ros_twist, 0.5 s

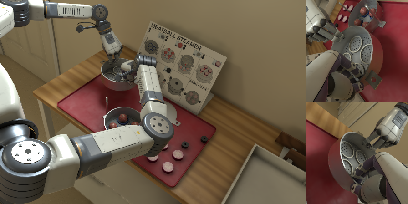R 618 118 149, 19 5 -98, 11 99 8, 0, tips 16 41 123, 23 53 125, 9 53 125, -10 40 58, -21 40 53. L 637 281 147, 19 9 -98, 11 99 11, 0, tips 14 -40 124, 24 -52 125, 2 -52 126, -10 -41 57, -21 -40 52. Base. Camera 26 -568 952, 53 47 -71, 75 -65 12

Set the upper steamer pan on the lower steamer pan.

right_twist: {linear: {x: -0.107, y: -0.180, z: 0.080}, angular: {x: 0.01, y: 0.00, z: 0.01}}
right_gripper: {position: 0.000}
right_thumb: {thumb_x: 0.000, thumb_y: 0.000, thumb_z: 0.000}
right_index: {index_x: 0.000, index_y: 0.000, index_z: 0.000}
right_middle: {middle_x: 0.000, middle_y: 0.000, middle_z: 0.000}
right_ring: {ring_x: -0.002, ring_y: 0.003, ring_z: -0.004}
right_little: {little_x: -0.001, little_y: 0.003, little_z: -0.004}
left_twist: {linear: {x: -0.107, y: -0.180, z: 0.079}, angular: {x: 0.00, y: 0.00, z: 0.00}}
left_gripper: {position: 0.000}
left_thumb: {thumb_x: 0.000, thumb_y: 0.000, thumb_z: 0.000}
left_index: {index_x: 0.000, index_y: 0.000, index_z: 0.000}
left_middle: {middle_x: 0.000, middle_y: 0.002, middle_z: -0.001}
left_ring: {ring_x: 0.000, ring_y: -0.001, ring_z: -0.002}
left_little: {little_x: 0.000, little_y: 0.000, little_z: 0.000}
cmd_vel: {linear: {x: 0.000, y: 0.000}, angular: {z: 0.000}}
